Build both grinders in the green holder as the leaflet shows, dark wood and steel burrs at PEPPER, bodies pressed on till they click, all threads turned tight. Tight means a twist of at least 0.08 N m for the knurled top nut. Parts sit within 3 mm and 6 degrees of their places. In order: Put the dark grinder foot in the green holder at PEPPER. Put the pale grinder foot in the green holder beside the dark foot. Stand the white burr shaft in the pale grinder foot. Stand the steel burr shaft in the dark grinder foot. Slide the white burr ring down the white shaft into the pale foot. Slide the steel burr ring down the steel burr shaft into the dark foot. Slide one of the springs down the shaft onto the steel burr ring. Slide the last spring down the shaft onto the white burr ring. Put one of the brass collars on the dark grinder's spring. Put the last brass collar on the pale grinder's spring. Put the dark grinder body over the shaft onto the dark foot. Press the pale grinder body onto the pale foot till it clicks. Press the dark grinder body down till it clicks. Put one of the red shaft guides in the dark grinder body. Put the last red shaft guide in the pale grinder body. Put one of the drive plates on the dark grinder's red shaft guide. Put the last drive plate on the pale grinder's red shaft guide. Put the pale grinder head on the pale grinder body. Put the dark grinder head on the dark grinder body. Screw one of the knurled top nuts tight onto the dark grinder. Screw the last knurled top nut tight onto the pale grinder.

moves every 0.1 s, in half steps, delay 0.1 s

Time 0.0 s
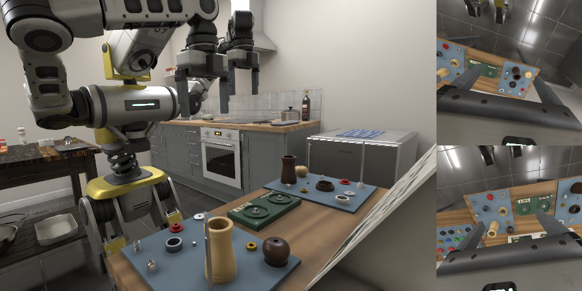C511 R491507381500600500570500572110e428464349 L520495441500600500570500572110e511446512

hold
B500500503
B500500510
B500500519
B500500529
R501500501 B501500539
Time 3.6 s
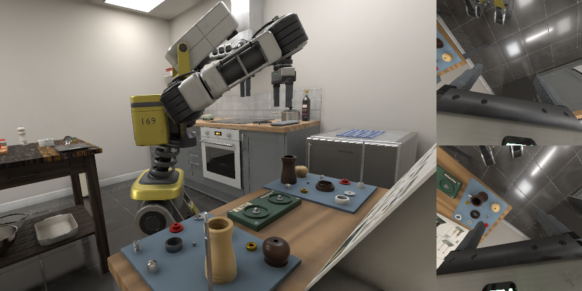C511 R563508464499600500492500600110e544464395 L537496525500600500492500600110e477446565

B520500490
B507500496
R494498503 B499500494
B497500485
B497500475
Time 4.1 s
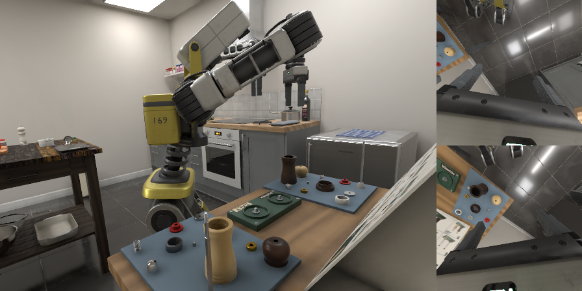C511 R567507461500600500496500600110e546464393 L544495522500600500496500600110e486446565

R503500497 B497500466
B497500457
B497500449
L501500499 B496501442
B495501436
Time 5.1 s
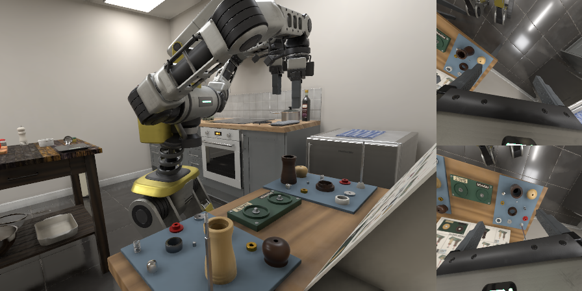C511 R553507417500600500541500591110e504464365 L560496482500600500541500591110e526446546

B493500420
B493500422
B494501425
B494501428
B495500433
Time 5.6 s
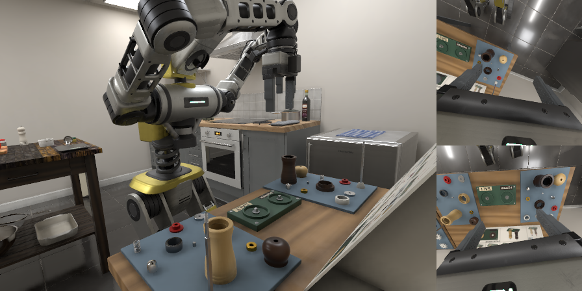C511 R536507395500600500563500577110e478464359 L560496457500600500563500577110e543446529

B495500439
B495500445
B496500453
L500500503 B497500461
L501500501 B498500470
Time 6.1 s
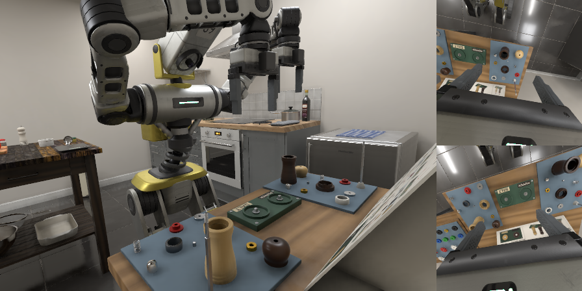C511 R517507382500600500579500561110e450464359 L554496436500600500579500561110e555446508

R501500501 B498500479
B499500489
R501500501 L501500501
L501500501
hold
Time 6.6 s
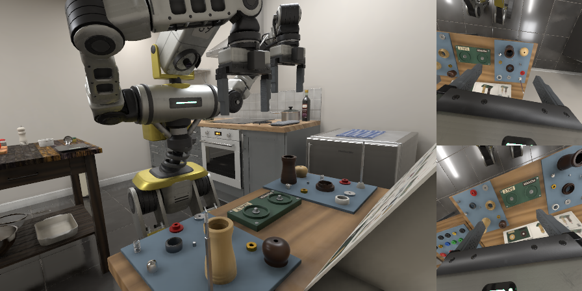C511 R514507380500600500582500558110e446464360 L553496433500600500582500558110e557446505

R500500500
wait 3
L503500503500496500500
L509498505497490500500
L517498508496484502500
L523498513494478500500
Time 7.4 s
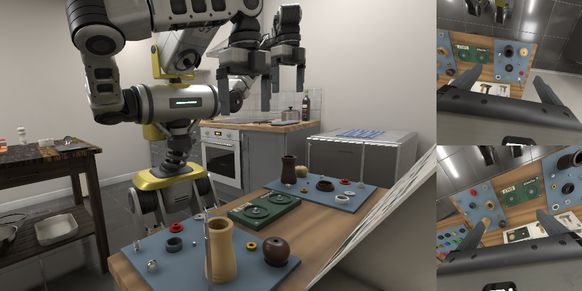C511 R514507380500600500582500558110e446464360 L554495434500600499579501562110e557447507

L530498517494472500500
L533498520492466503500e497514533
L538500524490460505500e497518538
L541502530492454506500e500526541
L544506532490450507500e502532542
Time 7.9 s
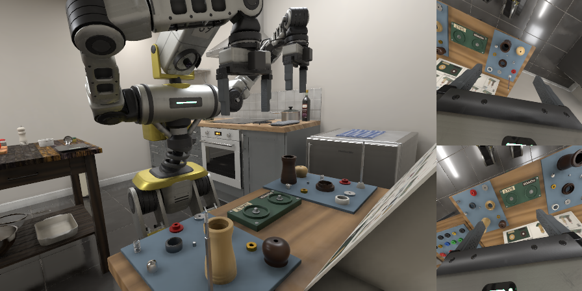C511 R514507380500600500582500558110e446464360 L564495439498600491555508583110e557452516

L545512534488446510500e502538545
L545518534489444515500
L545524534489442517500
L542530531491440519500
L536538525492442523500e513560531
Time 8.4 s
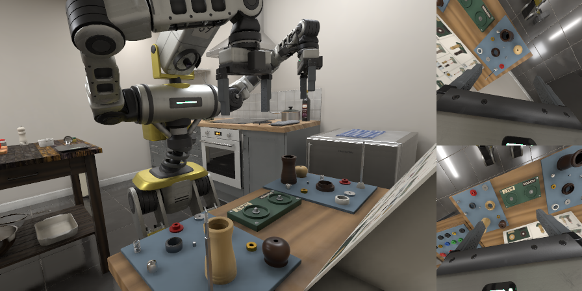C511 R514507380500600500582500558110e446464360 L576500449493597478503522598110e559465528

L532546519493442526500e518568525
L529552510495444528500e519570518
L521556501500446530500e521566506
L514558491501448531500e525566496
L506558479504452531500e527566492
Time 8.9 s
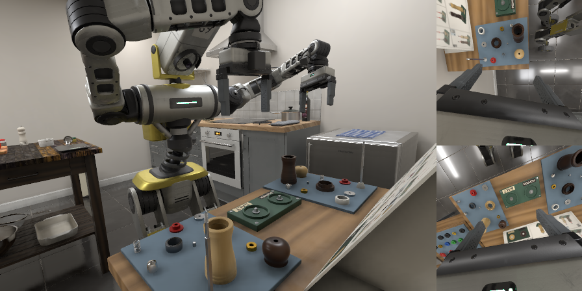C511 R514507380500600500582500558110e446464360 L583513451482593468447519583110e564484532

L499560469508456529500e530562479
L493558461511458529500e533554470
L488554454514462526500e532548462
L485548448516466523500e532542453
Re500500500 L481544447519468520500e532532448
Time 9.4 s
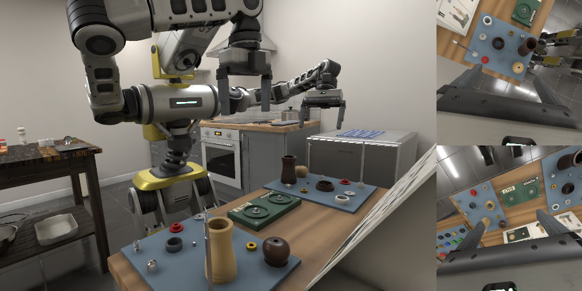C511 R514507380500600500582500558110e446464360 L582529441470590467417493556110e573499523

L480538446522470515500e530522446
L477532443524470509500e532512439
L477530446524472506500e527500441
L480522454523474499500e522492444
Re500502500 L483518460523474496500e518486446
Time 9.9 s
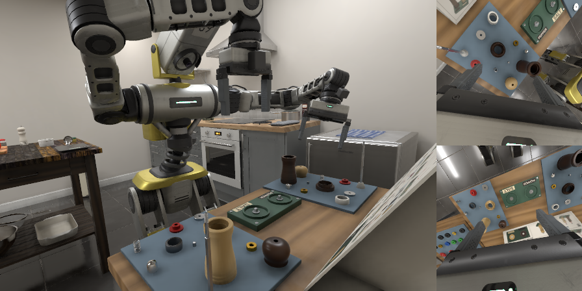C511 R514507380500600500582500558110e446464360 L576538426469592478407475528110e580501507

Re501502501 L487516464522476493500e515480448
L495512468521476489500e509474452
L496506475518476487500e507470457
L501504479516478485500e504470463
L504502481514480485500e503472465
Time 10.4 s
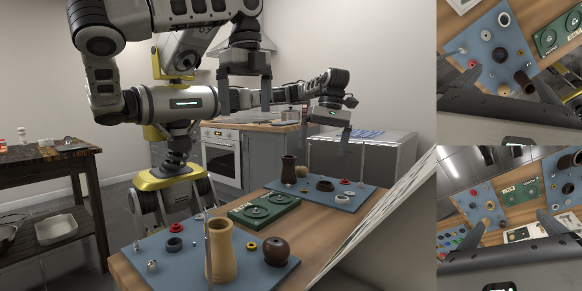C511 R514507380500600500582500558110e446464360 L574541418482598490402482502110e583494494

L505500486511482485500e500472470
L507500490511482485500e499474475
L508498491508484486500e498476479
L508496494505488488500e498482485
L507498495504492493500e498484487
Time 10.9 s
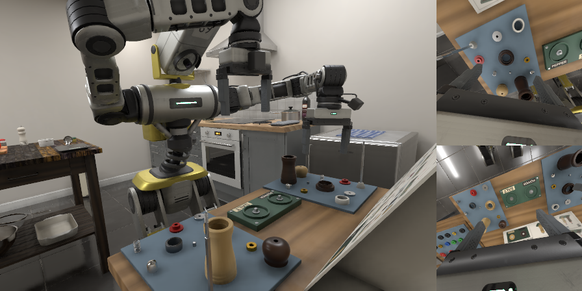C511 R514507380500600500582500558110e446464360 L576541414496600498401496484110e583487487

L506498497503494494500
L501498499501496496500
hold
hold
hold
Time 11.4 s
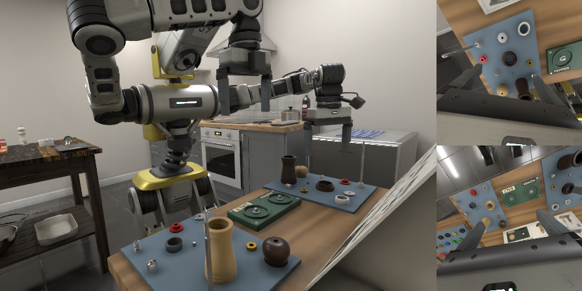C511 R514507380500600500582500558110e446464360 L576541414500600500402500480110e582485486

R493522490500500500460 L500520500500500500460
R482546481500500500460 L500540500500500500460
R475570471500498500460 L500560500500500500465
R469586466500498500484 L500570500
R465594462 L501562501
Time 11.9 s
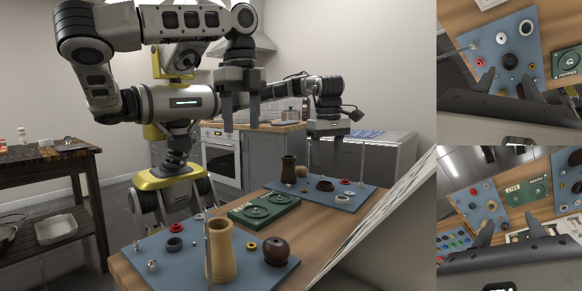C511 R509522374500600500581500559058e440471354 L576553414500600500402500480058e583490485

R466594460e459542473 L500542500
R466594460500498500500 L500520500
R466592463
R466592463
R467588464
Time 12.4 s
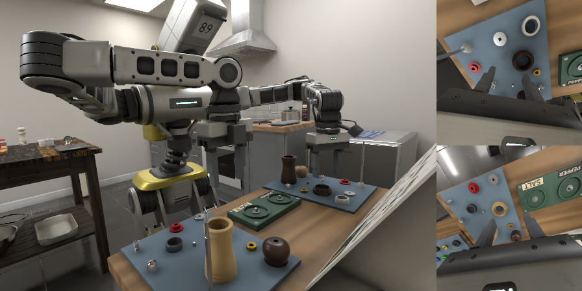C511 R500545365500600500580500559058e431482349 L577559414500600500402500480058e583492485

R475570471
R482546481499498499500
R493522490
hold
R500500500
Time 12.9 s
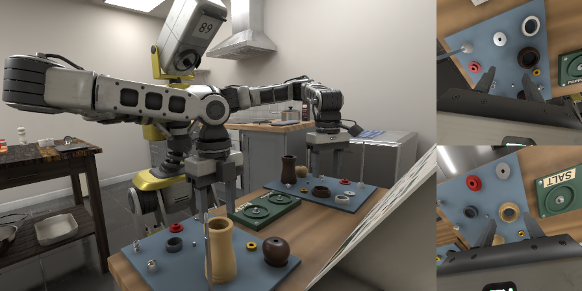C511 R495559359500600500580500560058e425490346 L577558414500600500402500480058e583492485

hold
L499500499
L494498492
L488498483
L476500470
L469502457e497490453
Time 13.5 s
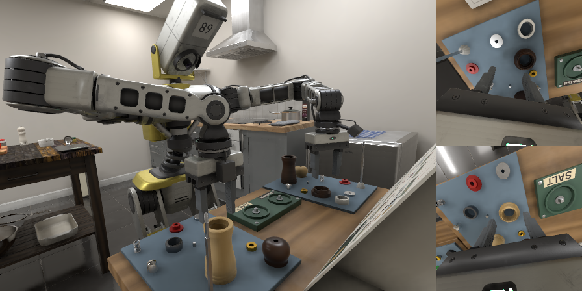C511 R495559359500600500580500560058e425490346 L574558410500600500402500480058e583492481

L470502459
L478506471
L488520486
R500500500 L497532497
L500532500
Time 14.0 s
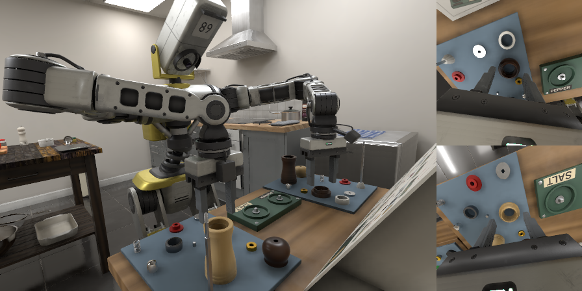C511 R495559359500600500580500560058e425490346 L569562404500600500402500480058e582492473

L500524500
hold
hold
L500500500
L500500500500500500478
hold
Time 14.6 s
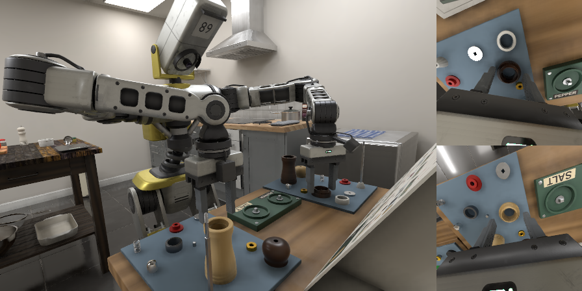C511 R495559359500600500580500560058e425490346 L569565404500600500402500480058e583493472

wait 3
L500500500500500500494
hold
hold
L497480500
L493462499500496500500
L477462492500488500500
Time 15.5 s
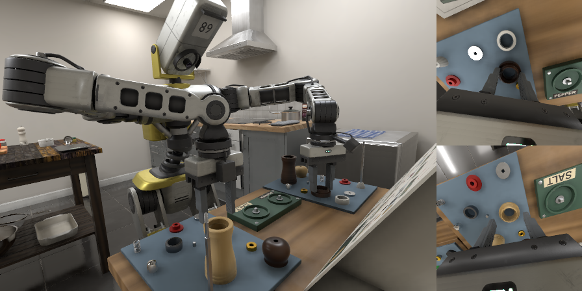C511 R495559359500600500580500560058e425490346 L568563404500600500402500479040e582492473

L461472489501482501500
L446484482500474500500
L434494480500468500500e490486461
L427498479500468500500
L427498479500468500500
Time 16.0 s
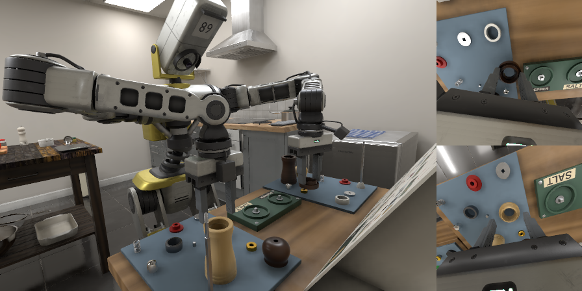C511 R495559359500600500580500560058e425490346 L555557400500600500409500458040e580488464

L430500479500466500500
L434500480500468503500
L448498485500476503500
L466498490500484500500
L484500496500492500500
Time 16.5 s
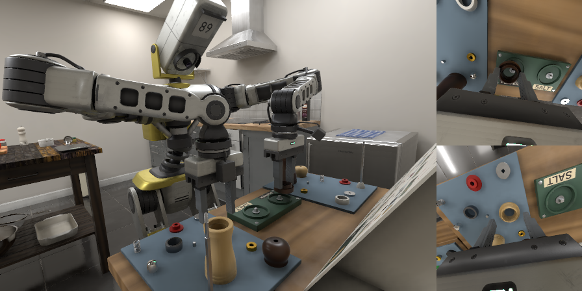C511 R495559359500600500580500560058e425490346 L538557395500600500424500435040e576487454

hold
hold
hold
hold
R500518500 L501510499
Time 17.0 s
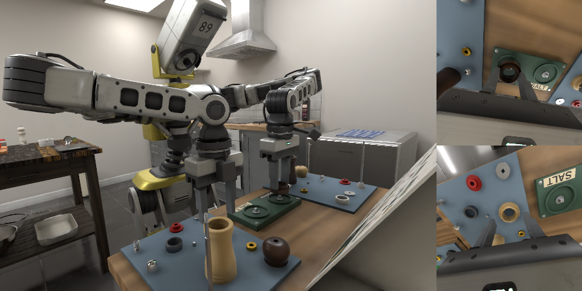C511 R495559359500600500580500560058e425490346 L537557394500600500425500434040e576487453

R500536500 L501520499
R501536499 L500524500
R501524499 L500522500
R500512500 L500520500
L500516500
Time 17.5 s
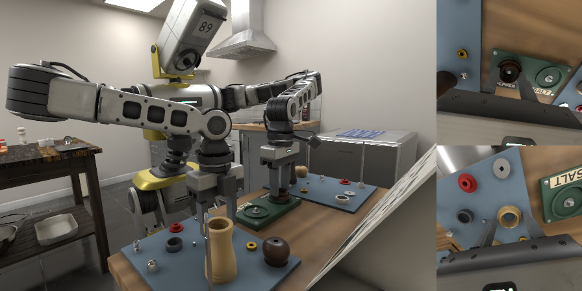C511 R495566359500600500580500560058e426493346 L537563394500600500425500434040e576490452

L500508500
hold
hold
R500500500501500501477
hold
R500500500500500500500
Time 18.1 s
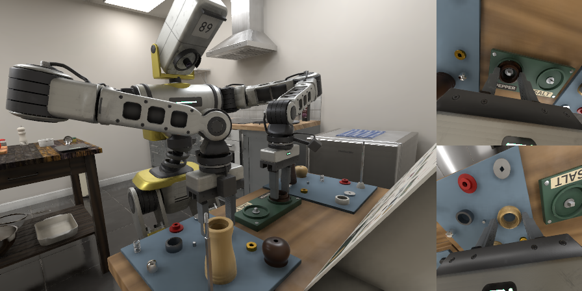C511 R495566359500600500580500560040e426493346 L537563394500600500425500434040e576491452

hold
L500502500500498500518
R500500500500500500494
hold
hold
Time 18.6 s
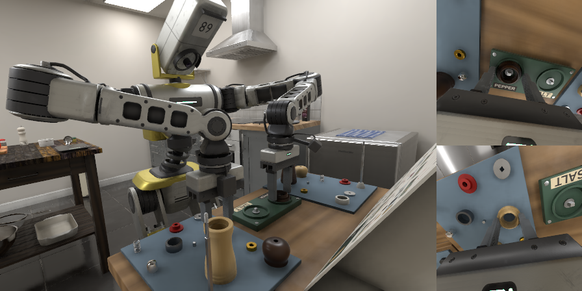C511 R495566359500600500580500560040e426493346 L537564394500600500426500433058e576491452

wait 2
R501484501 L504476501e499480504
R504470504e503478503 L513452504500500500466
R513468512 L534444510
R523474519500498500500 L559446519
R535480527500496500500 L579450524
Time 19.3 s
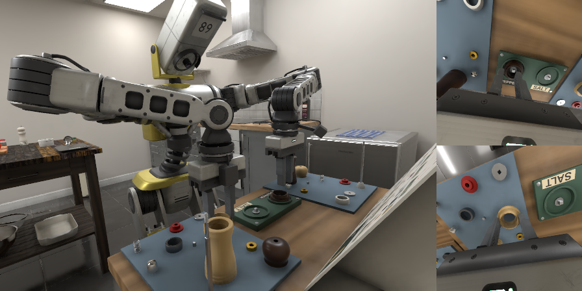C511 R498560361500600500580500560040e429490347 L544553396500600500426500433024e578485459

R544486538500494500500 L590452526500498500500
R551492545500494500500 L594454527
R556498546500494500500 L594454527
R554498545500494500500 L593454529
R548498542500494500500 L594454527501498499500
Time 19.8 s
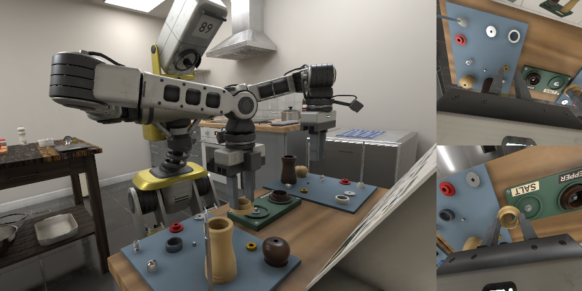C511 R512557373500600500576500565040e444489351 L570540404499600500426499433024e582484475

R538498532 L594454527
R526500522501498499500 L594456527e498486528
R513500512 L596470529499498499500
L594484527
L577496522501498499500
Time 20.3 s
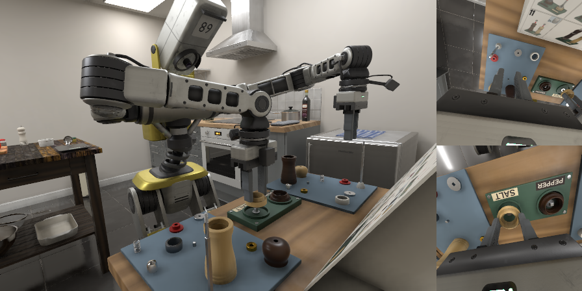C511 R518557378500600500575500566040e451490354 L596530412499600499427499431024e582482482

L552502515
L526504507
hold
hold
hold
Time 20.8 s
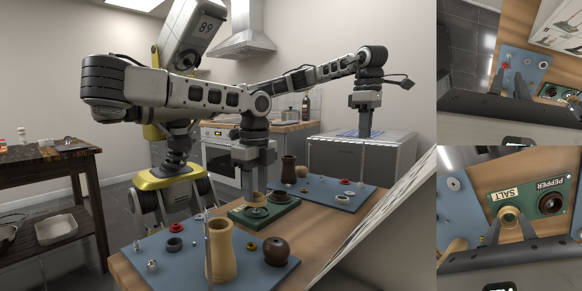C511 R518557378500600500575500566040e451490354 L603531414500600500428500431024e582483482

R501510499 L500522500
R501520499 L499546499
R500524500 L500560497
R499522501 L500558500
R500518500 L500544500
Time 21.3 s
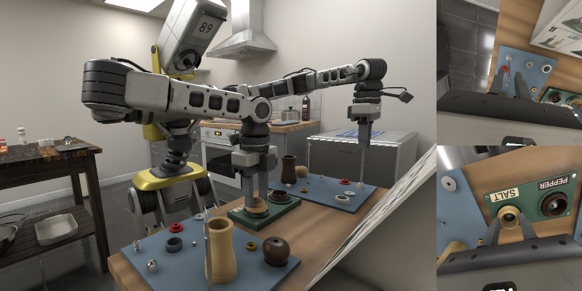C511 R518562378500600501575500566040e451492354 L603542413500600500428500431024e583487483

R500514500 L500528500
R500508500 L500514500
R500504500
hold
R500502500500500500518 L500500500500500500476
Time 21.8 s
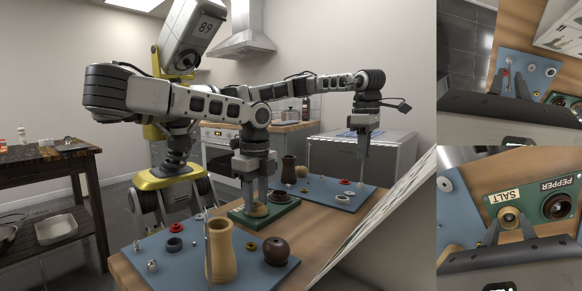C511 R518563378500600500575500566040e452493354 L603546413500600500428500431024e583489483

hold
R500502500
hold
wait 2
R500476497 L499476499
R497452489500500500466 L494456497
